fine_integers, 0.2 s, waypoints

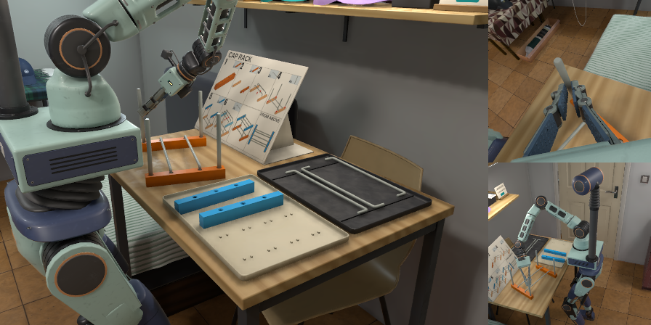R 310 397 138, -46 60 -66, 79 61 1, 11. Base. Camera -189 -873 498, 52 77 -37, 83 -56 0
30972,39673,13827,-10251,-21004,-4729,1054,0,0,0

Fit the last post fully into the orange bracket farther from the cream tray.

31035,39562,13141,-10282,-21021,-4717,0,-7,-1,-1
